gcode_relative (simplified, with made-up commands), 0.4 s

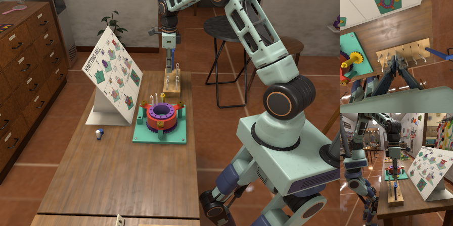R 208 -565 974, 0 0 -100, -33 -94 0, 2. Base. Camera 532 463 1573, -24 -74 -63, -95 30 0

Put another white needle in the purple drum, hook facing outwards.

G91 G1 X8.5 Y25.0 Z52.5 A0.0 B0.0 C6.4 S0.0
